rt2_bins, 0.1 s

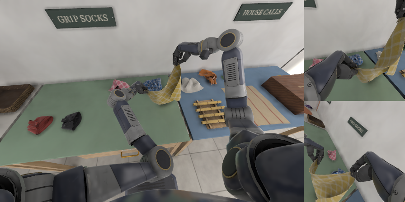R 586 -197 1190, 27 26 -93, 68 63 38, 0, tips 13 39 124, 21 50 126, 7 50 126, -13 47 122, -28 49 109. L 553 -30 1020, 17 -64 -75, -98 -1 -21, 0, tips 13 -44 124, 22 -51 126, 3 -49 125, -13 -47 122, -28 -49 109. Base. Camera 108 -11 1492, 61 -7 -79, -12 -99 0

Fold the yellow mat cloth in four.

0 131 124 125 127 128 118 255 128 128 128 128 128 128 128 128 128 128 128 128 128 128 128 134 134 135 138 125 129 255 128 128 128 128 128 128 128 128 128 128 128 128 128 128 128 128 128 128
